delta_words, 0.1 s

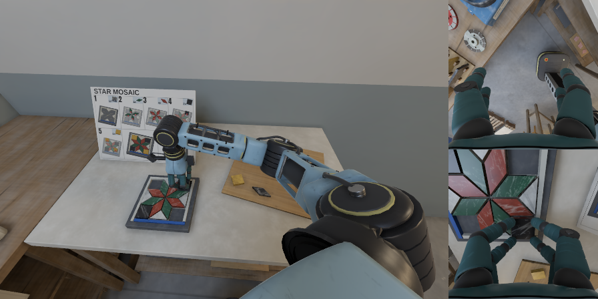R -145 522 379, 0 100 0, 6 0 100, 23, tips 18 -20 130, 19 20 130, -19 19 130, -19 -20 130. L -530 285 -133, 0 100 0, 77 0 64, 112, tips 19 66 131, 19 -66 131, -19 -66 131, -19 66 131. Base. Head -40 44. Camera 1443, 0 70 72, 100 0 0

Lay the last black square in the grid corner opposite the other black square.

R right 2 down 1 near 1 close 15t500514495i500479491m500477490r500523490 L right 0 tipaway 0 B500500500
